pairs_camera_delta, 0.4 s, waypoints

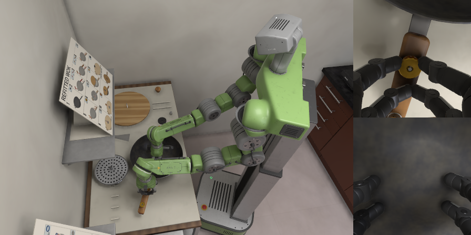R -114 243 1468, -4 63 77, -1 77 -63, 70, tips 18 -43 146, 18 44 146, -18 43 146, -18 -43 146. L -149 373 1272, -2 62 78, 100 -2 5, 15, tips 19 13 146, 18 -18 146, -18 -5 145, -18 5 145. Base. Camera 1327, 2 -63 -78

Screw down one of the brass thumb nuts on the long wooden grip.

R: position x=+3 y=+7 z=+11 rotation rx=+0.1 ry=+0.6 rz=-0.4 grip=-4 thumb thumb_x=+0 thumb_y=-1 thumb_z=+0 index index_x=+0 index_y=-4 index_z=+2 middle middle_x=+0 middle_y=+0 middle_z=+1 ring ring_x=+0 ring_y=+2 ring_z=+2 | L: position x=-6 y=+1 z=-2 rotation rx=-0.6 ry=+10.2 rz=+13.1 grip=-14 thumb thumb_x=+0 thumb_y=-24 thumb_z=-13 index index_x=+0 index_y=+35 index_z=-19 middle middle_x=+0 middle_y=+31 middle_z=-21 ring ring_x=+0 ring_y=-31 ring_z=-21 | base forward=+0 left=+0 turn_left=+0.0
